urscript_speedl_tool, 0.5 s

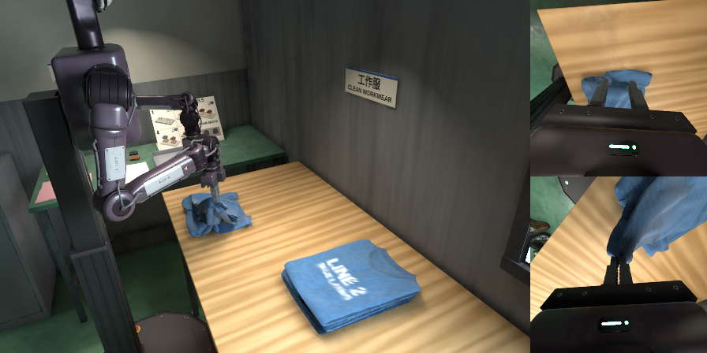R -218 651 1172, 3 100 1, 22 -2 97, 3. L -336 660 1539, 8 100 4, 97 -9 23, 37. Base. Camera 842, -3 44 90, 100 6 0

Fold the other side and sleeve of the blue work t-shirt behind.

speedl(in_tool([0.048, -0.117, -0.042, -0.05, -0.05, 0.25]), a=5) # right
rq_move(252) # right
speedl(in_tool([0.000, 0.000, 0.000, 0.00, 0.00, 0.00]), a=5) # left
rq_move(170) # left
set_base([0.000, 0.000, 0.000])
